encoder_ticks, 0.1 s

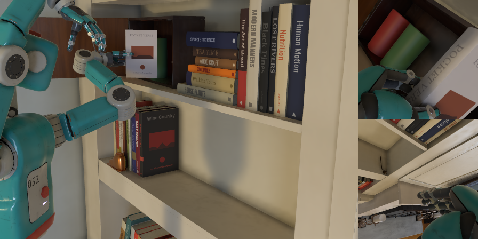R joints 168 -6 -102 32 -54 116 -138, 209 14 1872, 0 0 -100, 100 0 0, 63, tips 10 -8 81, 14 69 82, 3 70 83, -8 70 80, -19 69 68. L joints 105 32 42 113 -19 -106 36, 161 475 1831, 97 21 9, 20 -98 4, 13, tips 10 -19 84, 19 -41 83, 2 -43 83, -10 -42 79, -19 -59 72. Torso joints 883. Camera 586 -829 1916, -19 96 -22, 98 20 0
3957,1977,889,2408,1437,3364,479,63,10,-8,81,14,69,82,3,70,83,-8,70,80,-19,69,68,3245,2412,2528,3334,1837,845,2461,13,10,-19,84,19,-41,83,2,-43,83,-10,-42,79,-19,-59,72,883

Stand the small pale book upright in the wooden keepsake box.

3956,1980,888,2410,1436,3363,478,63,10,-8,81,14,69,82,3,70,83,-8,70,80,-19,69,68,3334,2512,2554,3173,1899,842,2415,0,15,-50,69,13,-25,76,2,-42,83,-9,-36,78,-19,-60,72,883
